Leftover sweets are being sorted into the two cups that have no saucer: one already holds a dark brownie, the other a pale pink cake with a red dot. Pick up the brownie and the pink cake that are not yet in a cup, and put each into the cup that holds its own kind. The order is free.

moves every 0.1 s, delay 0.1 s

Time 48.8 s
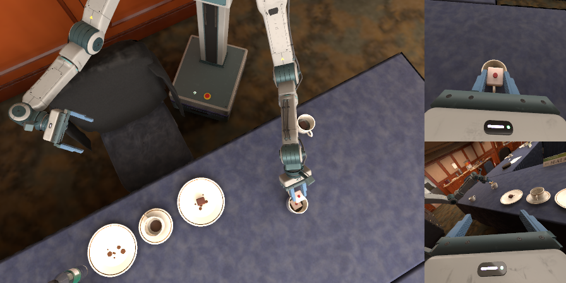C575 R387727316592526473464536414110e379715411 L586767264529571436409500458037e576745389

L508512484
L505514490
L503518496
L501520500
L500520501
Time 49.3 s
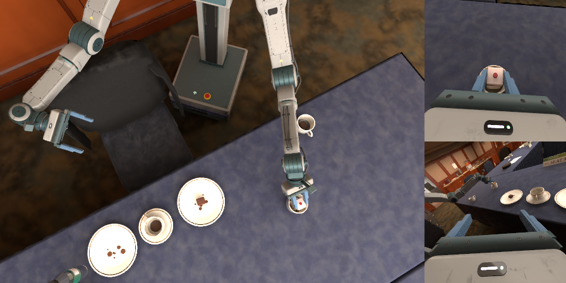C575 R387727315592526473464536414110e379715411 L589775258529571436409500458037e572741384

L500517501
L500512501
L500508502
L499504502
hold
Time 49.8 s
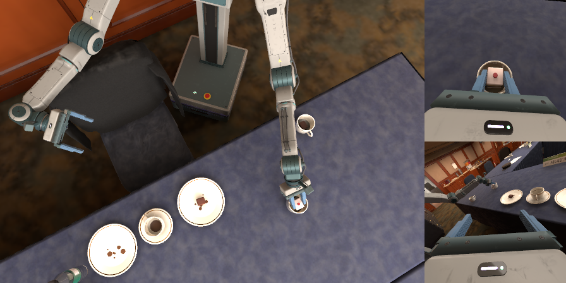C575 R387727315593526473464536414110e379715411 L589781258529571436409500458037e571742384

hold
hold
L500498501500500500507
hold
hold
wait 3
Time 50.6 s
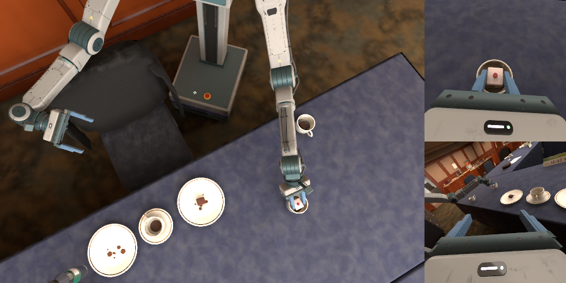C575 R387727315593526473464536414110e379715411 L589781258529571436409500458043e571742384

L500496501
L500489501
L500480501
L498469502
L495464502
L486464503
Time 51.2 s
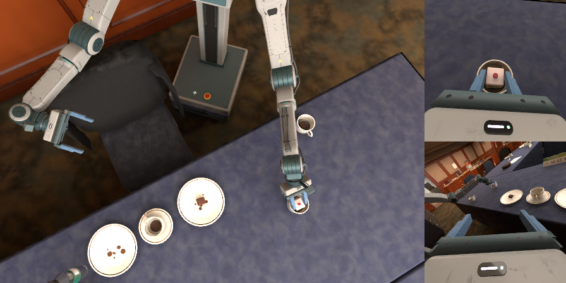C575 R387727315593526473464536414110e379715411 L589775258529571436409500458042e572742384

L476469503500501500500
L460478504
L447485505501502500500
L436492506501502501500
L431496507501503501500
